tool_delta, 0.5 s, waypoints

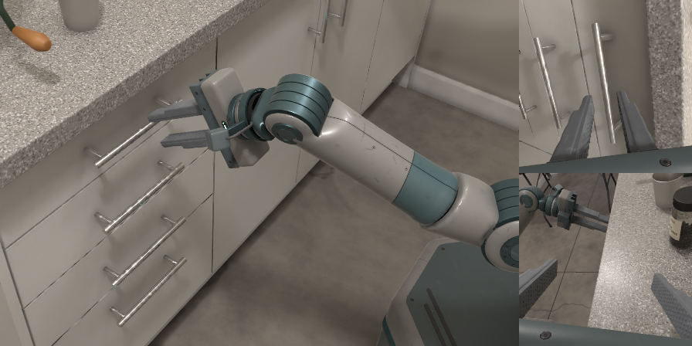R -7 449 1081, -20 57 -80, -80 37 47, 128. L -103 631 759, -70 54 47, -45 -84 30, 32. Camera 1457, 4 69 73, 100 -6 0

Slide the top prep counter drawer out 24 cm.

R500500500500500500500 L500499559500500500501
